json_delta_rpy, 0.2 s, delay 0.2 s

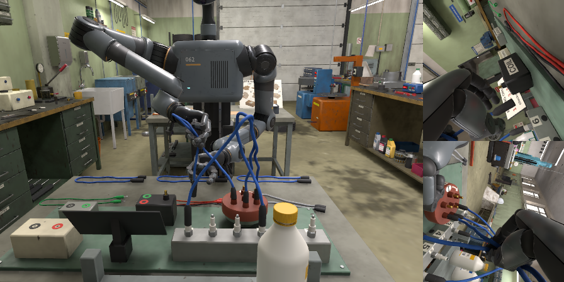R 525 9 247, 90 13 -41, -11 99 9, 0, tips 16 42 123, 24 52 125, 6 44 121, -14 43 56. L 474 11 110, 99 4 -16, -7 99 -16, 26, tips 17 -26 124, 25 -68 124, 6 -68 124, -13 -40 67. Base. Camera 1281 106 473, -96 -8 -28, -8 100 -1

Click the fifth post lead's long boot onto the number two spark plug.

{"left": {"position": {"x": 15.6, "y": -6.2, "z": -1.6}, "rotation": {"roll": 0.0, "pitch": -0.2, "yaw": -0.5}}}
